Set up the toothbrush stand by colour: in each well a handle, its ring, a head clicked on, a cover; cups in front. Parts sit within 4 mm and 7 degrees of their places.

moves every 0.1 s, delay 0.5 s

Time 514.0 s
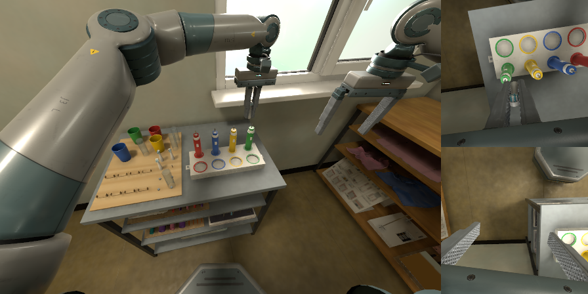C544 R596575342500600500400500499128e652535285 L532583378499600499402499481014e461518332

hold
L500504498
L499509498
L499513498
L499513499
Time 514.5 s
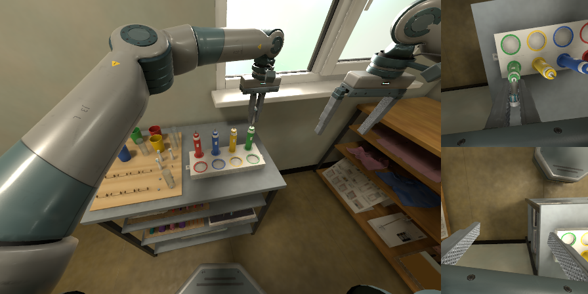C544 R596575342500600500400500499128e652535285 L535589379500600500402500481014e463522333

L499510499
L499505499
hold
hold
hold
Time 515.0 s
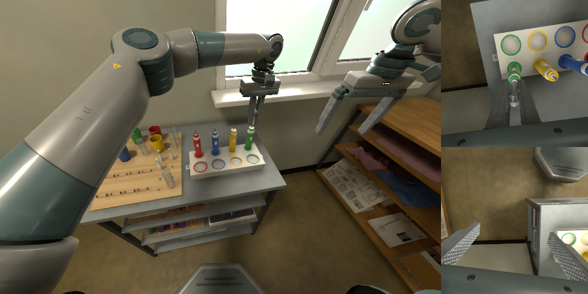C544 R596575342500600500400500499128e652535285 L535593379499600500402499481014e463523333

L499506499
L499512499
L499516499
L499517499e502507501
L499517499e503509502
Le502507501
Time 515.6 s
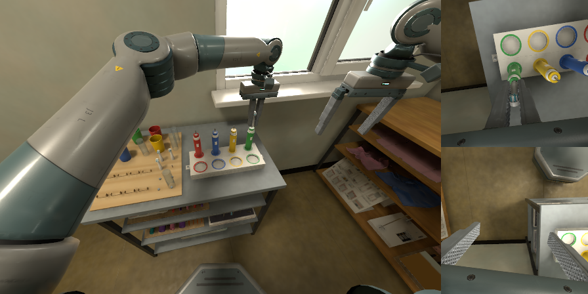C544 R596575342500600500400500499128e652535285 L535594379499600500402500481014e463524334

hold
hold
hold
L499508499
L499504499
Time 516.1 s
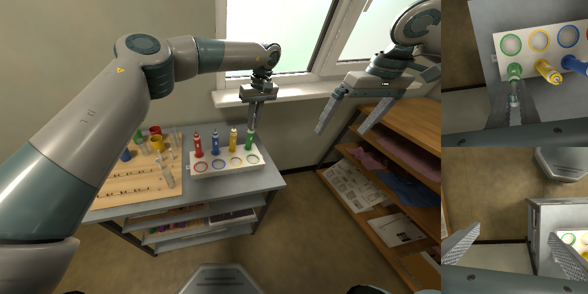C544 R596575342500600500400500499128e653535286 L535596379500600501402500481014e463525335

L499502499
L499501499500500500512
hold
hold
hold
L499495498
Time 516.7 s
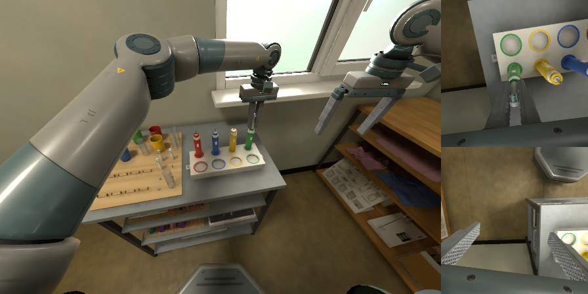C544 R596575342500600500400500499128e652535286 L535596379500600500402500481014e463525334

L499485499
L499473499
L499456499
L498444498
L495434497
